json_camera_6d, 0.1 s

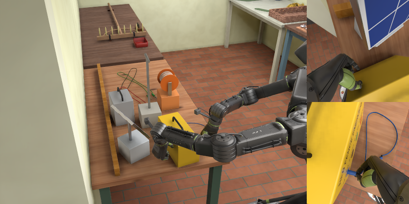R 251 242 1537, -21 96 -18, -13 16 98, 0, tips 6 48 120, 17 49 124, 6 44 66, -10 42 58, -22 41 52. L 69 233 1480, 57 17 80, 57 -78 -24, 21, tips 6 -21 124, 15 -68 126, 6 -44 75, -10 -40 66, -22 -39 59. Base. Camera 1891, -3 -85 -53
{"right": {"position": [0.251, 0.242, 1.537], "rotation": [-0.969, -0.230, -0.094, -0.132, 0.158, 0.979], "gripper": 0.000, "thumb": [0.006, 0.048, 0.120], "index": [0.017, 0.049, 0.124], "middle": [0.006, 0.044, 0.066], "ring": [-0.010, 0.042, 0.058], "little": [-0.022, 0.041, 0.052]}, "left": {"position": [0.069, 0.233, 1.480], "rotation": [-0.587, -0.598, 0.546, 0.575, -0.782, -0.240], "gripper": 0.021, "thumb": [0.006, -0.021, 0.124], "index": [0.015, -0.068, 0.126], "middle": [0.006, -0.044, 0.075], "ring": [-0.010, -0.040, 0.066], "little": [-0.022, -0.039, 0.059]}, "base": [0.000, 0.000, 0.000]}

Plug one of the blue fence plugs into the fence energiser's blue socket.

{"right": {"position": [0.249, 0.242, 1.535], "rotation": [-0.967, -0.234, -0.104, -0.143, 0.159, 0.977], "gripper": 0.019, "thumb": [0.013, 0.021, 0.124], "index": [0.014, 0.072, 0.125], "middle": [0.006, 0.044, 0.070], "ring": [-0.010, 0.042, 0.062], "little": [-0.021, 0.040, 0.059]}, "left": {"position": [0.066, 0.231, 1.482], "rotation": [-0.581, -0.602, 0.548, 0.577, -0.779, -0.245], "gripper": 0.048, "thumb": [-0.001, 0.007, 0.122], "index": [0.015, -0.068, 0.126], "middle": [0.006, -0.044, 0.075], "ring": [-0.010, -0.040, 0.066], "little": [-0.022, -0.039, 0.060]}, "base": [0.000, 0.000, 0.000]}
